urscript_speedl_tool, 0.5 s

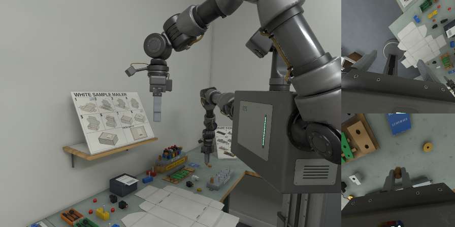R 286 523 1422, 0 100 0, 68 0 74, 18. L -41 83 630, 0 100 0, -8 0 100, 110. Camera 605, 0 12 99, 100 -3 0

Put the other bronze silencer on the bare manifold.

speedl(in_tool([-0.168, 0.108, -0.005, -0.01, -0.01, -1.60]), a=5) # right
rq_move(231) # right
speedl(in_tool([0.000, 0.000, 0.000, 0.00, 0.00, 0.00]), a=5) # left
rq_move(0) # left
